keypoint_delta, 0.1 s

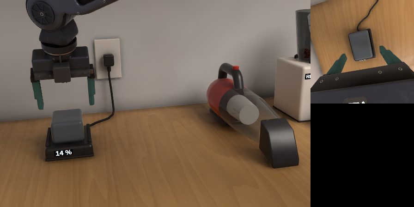R -204 244 818, -7 94 34, 98 0 20, 99. Camera 366, -1 30 95, 100 3 0

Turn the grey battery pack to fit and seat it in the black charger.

R523464476501501501501500501
